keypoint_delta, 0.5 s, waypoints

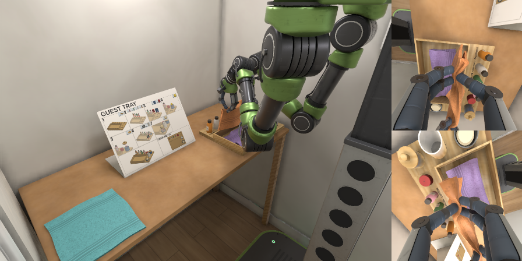R 260 489 1177, 1 100 0, 45 -1 -89, 0, tips 0 -5 141, 12 12 145, -12 11 145. L 151 489 1072, -1 100 0, -69 0 72, 2, tips 0 7 142, 12 -13 146, -12 -11 145. Base. Camera 677, -1 50 87, 100 2 0

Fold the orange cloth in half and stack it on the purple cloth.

R498499498501501501501501501t500516491i500485493m500483492 L498500498504499497498499504t500483491i500518492m500517492 B500485500
